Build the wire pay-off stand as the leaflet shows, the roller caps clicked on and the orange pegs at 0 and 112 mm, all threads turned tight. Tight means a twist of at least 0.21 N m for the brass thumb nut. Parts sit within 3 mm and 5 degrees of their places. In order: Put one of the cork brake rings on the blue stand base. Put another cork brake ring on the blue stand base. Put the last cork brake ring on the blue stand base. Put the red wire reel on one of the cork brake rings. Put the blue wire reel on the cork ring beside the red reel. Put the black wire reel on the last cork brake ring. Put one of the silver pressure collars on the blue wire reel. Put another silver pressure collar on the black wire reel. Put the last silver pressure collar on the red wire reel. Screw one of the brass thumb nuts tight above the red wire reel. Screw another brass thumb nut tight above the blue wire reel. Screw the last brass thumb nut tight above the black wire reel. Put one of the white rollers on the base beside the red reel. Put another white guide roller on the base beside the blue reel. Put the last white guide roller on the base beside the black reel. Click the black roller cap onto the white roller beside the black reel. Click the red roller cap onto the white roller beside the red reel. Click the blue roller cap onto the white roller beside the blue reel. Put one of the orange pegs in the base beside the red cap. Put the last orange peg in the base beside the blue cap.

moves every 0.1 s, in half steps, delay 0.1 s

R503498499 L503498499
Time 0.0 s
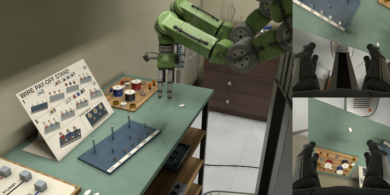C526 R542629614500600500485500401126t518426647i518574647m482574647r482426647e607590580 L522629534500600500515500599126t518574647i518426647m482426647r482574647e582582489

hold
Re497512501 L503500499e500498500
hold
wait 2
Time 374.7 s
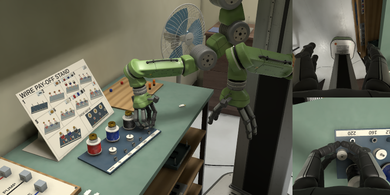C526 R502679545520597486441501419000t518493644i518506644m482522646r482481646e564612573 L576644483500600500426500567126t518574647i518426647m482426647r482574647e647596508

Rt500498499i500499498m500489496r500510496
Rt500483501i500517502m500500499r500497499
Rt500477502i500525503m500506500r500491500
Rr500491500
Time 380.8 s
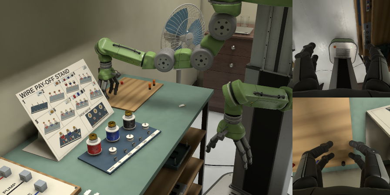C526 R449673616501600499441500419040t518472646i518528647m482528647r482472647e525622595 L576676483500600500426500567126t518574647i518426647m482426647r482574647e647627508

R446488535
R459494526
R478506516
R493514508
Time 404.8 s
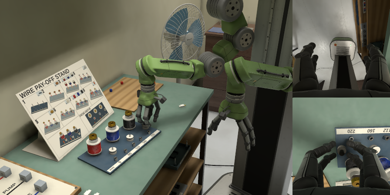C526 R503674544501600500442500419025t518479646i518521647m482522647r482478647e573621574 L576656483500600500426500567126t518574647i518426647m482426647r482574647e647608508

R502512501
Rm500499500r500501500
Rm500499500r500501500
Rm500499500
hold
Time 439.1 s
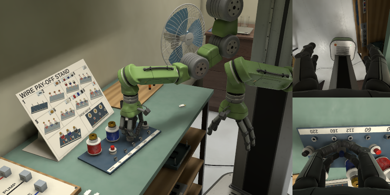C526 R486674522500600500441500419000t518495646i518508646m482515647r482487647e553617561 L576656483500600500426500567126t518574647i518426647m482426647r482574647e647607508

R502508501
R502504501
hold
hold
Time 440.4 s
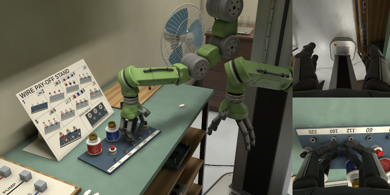C526 R486676522500600500441500419020t518482647i518518647m482518647r482482647e553618561 L576656483500600500426500567126t518574647i518426647m482426647r482574647e647607508

R504486499
R504480499
R504478499
R504484499
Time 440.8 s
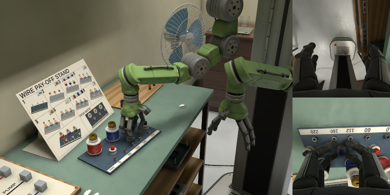C526 R486673522500600500441500419020t518482647i518518647m482518647r482482647e553617561 L576656483500600500426500567126t518574647i518426647m482426647r482574647e647607508

hold
hold
hold
Rt500505500i500494500m500495500r500505500
hold
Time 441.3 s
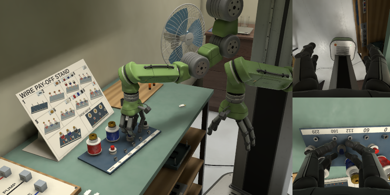C526 R487672522500600500441500419018t518483647i518517647m482517647r482483647e553616561 L576656483500600500426500567126t518574647i518426647m482426647r482574647e647607508

Rt500505500i500494500m500495500r500505500
Rt500505500i500494500m500495500r500505500
Rt500505500i500494500m500495500r500505500
Rt500505500i500494500m500495500r500505500
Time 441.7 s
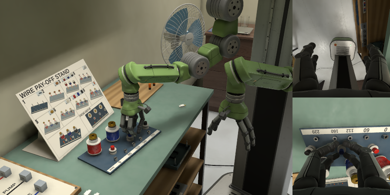C526 R487672522500600500441500419006t518489647i518511647m482512647r482488647e553616561 L576656483500600500426500567126t518574647i518426647m482426647r482574647e647607508

Rt500505500i500494500m500494500r500505500
Rt500505500m500494500r500505500
Rt500505498i500493497m500494498r500506498
R502500501t500508496i500488494m500489495r500511495
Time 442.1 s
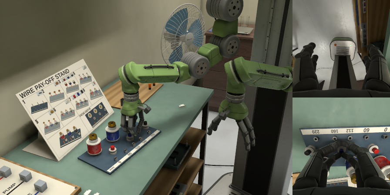C526 R487672522500600500441500419000t519494647i518506648m482506647r482493647e553616561 L576656483500600500426500567126t518574647i518426647m482426647r482574647e647607508

Rt500505498i500493497m500494498r500506498
R502500501t500505498i500493497m500494498r500506498
R502502501
R502508501m500495497
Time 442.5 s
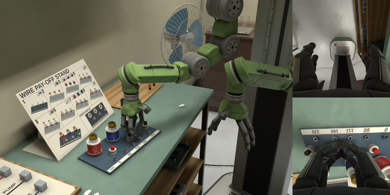C526 R487672522500600500441500419000t519494647i518506647m482506647r482493647e553616561 L576656483500600500426500567126t518574647i518426647m482426647r482574647e647607508

R502512501t500504498i500494497
R504516501
R502516501501500498500r500505498
R502514501
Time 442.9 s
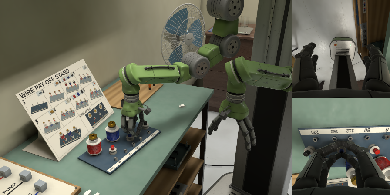C526 R487673522499600500441499419000t518494647i518506647m482506646r482494646e553617561 L576656483500600500426500567126t518574647i518426647m482426647r482574647e647607508

hold
Ri500494497
Rt500503498m500496498
R503510503t500501498i500497498m500498499r500503499
R501504503t500494499i500505499m500505500r500496500
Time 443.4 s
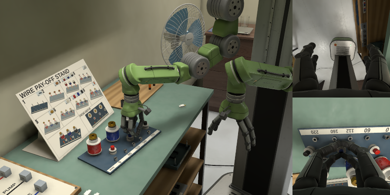C526 R487673522499600500441500419000t518493646i518506647m482506646r482494646e553617560 L576656483500600500426500567126t518574647i518426647m482426647r482574647e647607508

R501498503t500487500i500513500m500513501r500488501
R502494501t500486500i500516500m500515501r500485501
R504492501i500512501m500512501
Rt500496500i500506500m500506500r500494500
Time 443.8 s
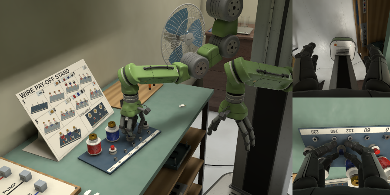C526 R486673522500600500441500419022t518480646i518518646m482518646r482482646e553616560 L576656483500600500426500567126t518574647i518426647m482426647r482574647e647607508

Rm500502500r500498500
Rt500501500
R500504500i500499500m500499500
R500510500r500501500
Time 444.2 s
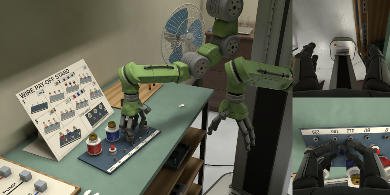C526 R487672522500600500441500419027t518479646i518521646m482521646r482479646e553616561 L576656483500600500426500567126t518574647i518426647m482426647r482574647e647607508

R502514501
R502514501
R504512501
hold
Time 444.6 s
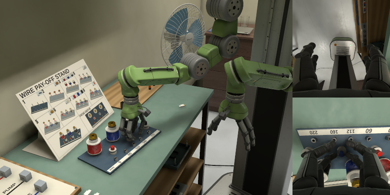C526 R487676522500600500441500419025t518479646i518520646m482520646r482480646e553617560 L576656483500600500426500567126t518574647i518426647m482426647r482574647e647607508

R502500501
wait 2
Rt500504500i500495500m500495500r500505500
hold
Ri500495500
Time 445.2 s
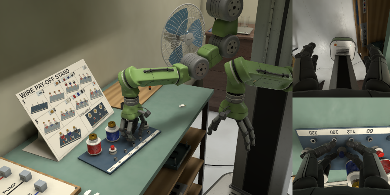C526 R487676522500600500441500419021t518481646i518518647m482518646r482482646e553617561 L576656483500600500426500567126t518574647i518426647m482426647r482574647e647607508

Rt500503501i500495500m500495500r500505500
Rt500503501i500495500m500495500r500505500
Rt500504500i500495500m500500499r500505500
Rt500505500i500495500m500501500r500499500
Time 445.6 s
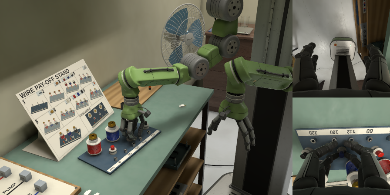C526 R487676522500600500441500419013t518485647i518513647m482515647r482486647e553617561 L576656483500600500426500567126t518574647i518426647m482426647r482574647e647607508

Rt500505500i500495500r500499500
Rt500505500i500495500
Rt500505500i500495500
Rt500505500
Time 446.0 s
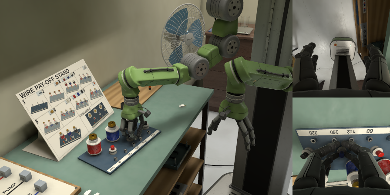C526 R487676522500600500441500419001t518491647i518508647m482517647r482485647e553617561 L576656483500600500426500567126t518574647i518426647m482426647r482574647e647607508

Rt500502499i500496498m500495498r500505498
Rt500505497i500492495m500490496r500510496
R502496501t500502498i500495497m500494498r500506498
R502494501
R502492501
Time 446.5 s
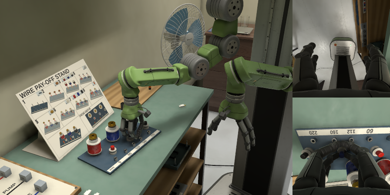C526 R487676522500600500441500419000t518493646i518505646m482515646r482487646e553617561 L576656483500600500426500567126t518574647i518426647m482426647r482574647e647607508

Rt500502499
hold
hold
R502500501
R502502501
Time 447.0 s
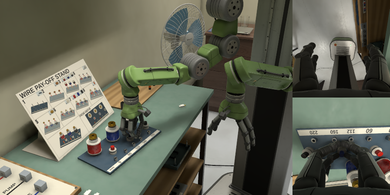C526 R487676522500600500441500419000t518492646i518505646m482515646r482487646e553617561 L576656483500600500426500567126t518574647i518426647m482426647r482574647e647607508

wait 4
R502502501
hold
hold
Ri500497499
Rt500499499i500501499m500498499r500502499
Rt500492500i500509500m500502500r500497500
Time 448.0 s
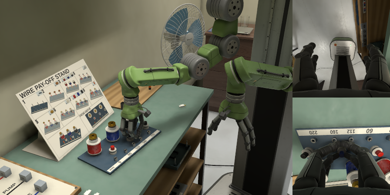C526 R487676522500600500441500419000t518492646i518506646m482515646r482487646e553617561 L576656483500600500426500567126t518574647i518426647m482426647r482574647e647607508

R502500501t500488500i500514500m500505500r500493500
Rt500490501i500513501m500505500
hold
hold
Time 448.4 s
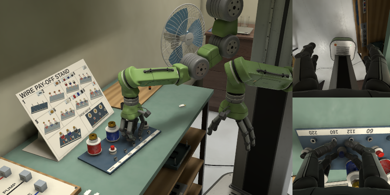C526 R487676522500600500441500419021t518481646i518518646m482519646r482481646e553617561 L576656483500600500426500567126t518574647i518426647m482426647r482574647e647607508

hold
R502496501
R502490501
R502478501e498498499
R502450501500498500500e496490499
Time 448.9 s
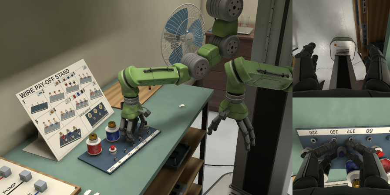C526 R487675522500600500441500419024t518480647i518520646m482520646r482480646e553617561 L576656483500600500426500567126t518574647i518426647m482426647r482574647e647607508

R503424505500496500500
R506420525500494500500
R509432547500492500500
R513458574501492498500
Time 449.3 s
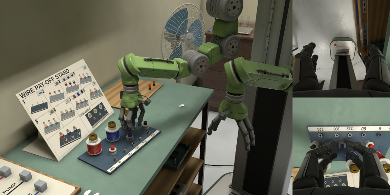C526 R487661525499600500444499417024t518480647i518520646m482520646r482480646e555612563 L576656483500600500426500567126t518574647i518426647m482426647r482574647e647607508

R515482598501490498500
R518498609501490498500
R518502609503490499500
R518504609503488499500
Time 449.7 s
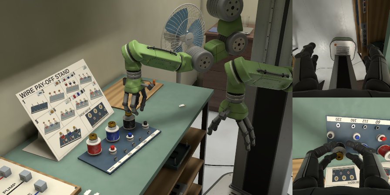C526 R490657543500600499449499414024t518480647i518520646m482520646r482480646e560613570 L576656483500600500426500567126t518574647i518426647m482426647r482574647e647607508

R518504609502488501500
R520504610502490501500
R520504610503490499500
R520504610503490499500
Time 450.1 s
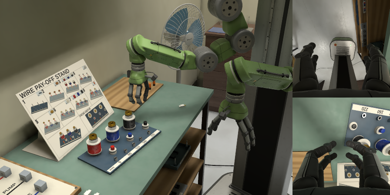C526 R493658566499600499457499410024t518480647i518520646m482520646r482480646e567616576 L576656483500600500426500567126t518574647i518426647m482426647r482574647e647607508

R518504609503488499500
R518502609502488501500
R517502611502490501500e505502516
R520504610503490499500e498500518
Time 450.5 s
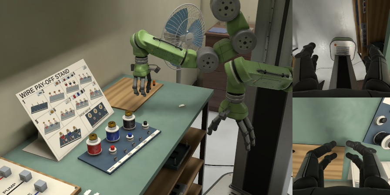C526 R497659593499600499465499406024t518480647i518520646m482520646r482480646e570617581 L576656483500600500426500567126t518574647i518426647m482426647r482574647e647607508

R520504610503490499500
R520504610502490501500
R517502611502488501500
R518502609502488501500
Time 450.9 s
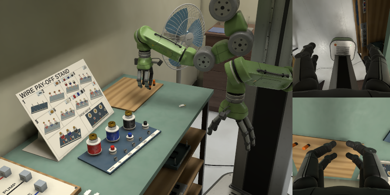C526 R500660613500600499471499404024t518480647i518520646m482520646r482480646e569618585 L576656483500600500426500567126t518574647i518426647m482426647r482574647e647607508

R520502610502490501500
R520502610502490501500
R520502610503490499500
R519502608503490499500
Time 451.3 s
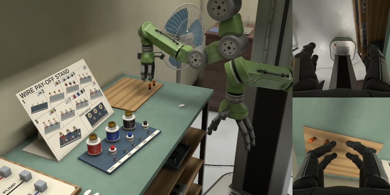C526 R504661640500600499480499402024t518480647i518520646m482520646r482480646e562619596 L576656483500600500426500567126t518574647i518426647m482426647r482574647e647607508

R518504603502490501500
R514516583504492501500
R512530559504494501500
R507534530
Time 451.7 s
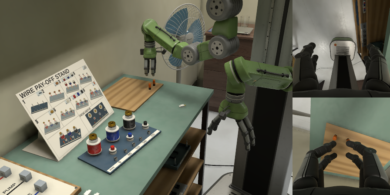C526 R507663658500600499486499401024t518480647i518520646m482520646r482480646e559619605 L576656483500600500426500567126t518574647i518426647m482426647r482574647e647607508

R505528510502498501500
R504516501
hold
hold
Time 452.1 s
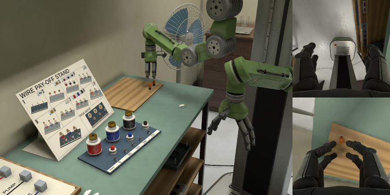C526 R508669662500600500488500401024t518480647i518520646m482520646r482480646e559621606 L576656483500600500426500567126t518574647i518426647m482426647r482574647e647607508

hold
R500500500
hold
hold
hold
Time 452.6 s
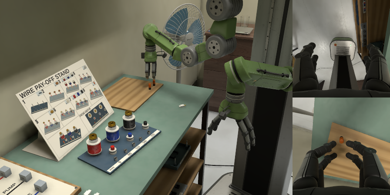C526 R507669662500600500488500401024t518480647i518520646m482520646r482480646e559621606 L576656483500600500426500567126t518574647i518426647m482426647r482574647e647607508

hold
hold
R503496499
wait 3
R501510498
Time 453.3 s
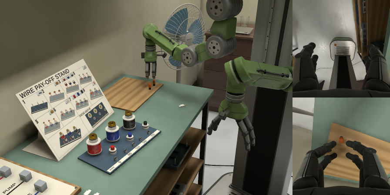C526 R507669662500600500488500401024t518480647i518520646m482520646r482480646e559621606 L576656483500600500426500567126t518574647i518426647m482426647r482574647e647607508

R499522497
R498528499
R500526500
R503522499e501516498
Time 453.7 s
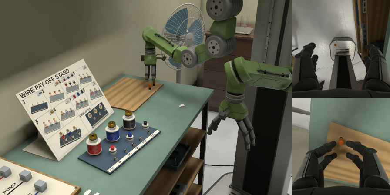C526 R507674662500600500488500401024t518480647i518520646m482520646r482480646e559623606 L576656483500600500426500567126t518574647i518426647m482426647r482574647e647607508

R503514499502500501500
R503506499
hold
hold
